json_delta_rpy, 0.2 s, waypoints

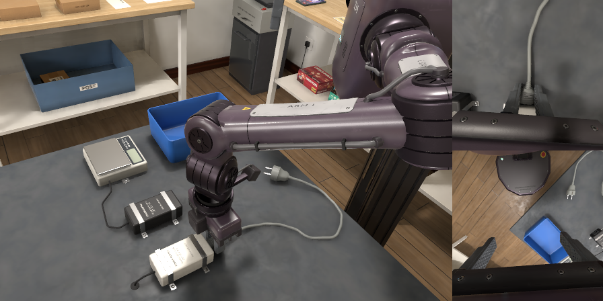R 307 15 1129, 0 0 -100, 0 100 0, 110. L 357 442 820, -7 -7 -99, -67 75 0, 22. Camera 316 874 1428, 7 -76 -65, -99 -15 8

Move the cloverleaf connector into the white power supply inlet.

{"right": {"position": {"x": -0.1, "y": 0.0, "z": 0.0}}, "left": {"position": {"x": -0.6, "y": 0.1, "z": -0.2}, "rotation": {"roll": 0.0, "pitch": 0.1, "yaw": 0.0}, "grip": 0.41}}
